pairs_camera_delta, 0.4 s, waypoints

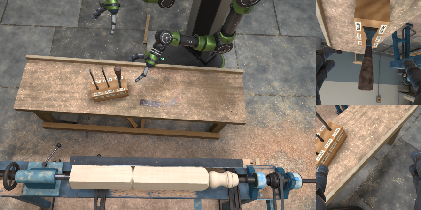R -303 -452 1402, -50 70 51, -70 -68 24, 126, tips 0 -76 146, 12 74 147, -12 74 146. L -126 -196 1378, -77 40 50, 24 91 -34, 113, tips 0 67 146, 12 -64 147, -12 -63 147. Base. Camera 1422, 5 -38 -92

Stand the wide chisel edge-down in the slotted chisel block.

R: position x=+0 y=-1 z=+0 rotation rx=+0.2 ry=+0.0 rz=+0.0 index index_x=+0 index_y=+0 index_z=+0 middle middle_x=+0 middle_y=+0 middle_z=+0 | L: position x=+79 y=-36 z=-42 rotation rx=+0.0 ry=+0.1 rz=+0.0 grip=+13 thumb thumb_x=+0 thumb_y=+8 thumb_z=+0 index index_x=+0 index_y=-9 index_z=-1 middle middle_x=+0 middle_y=-10 middle_z=+0 | base forward=+0 left=+0 turn_left=+0.0
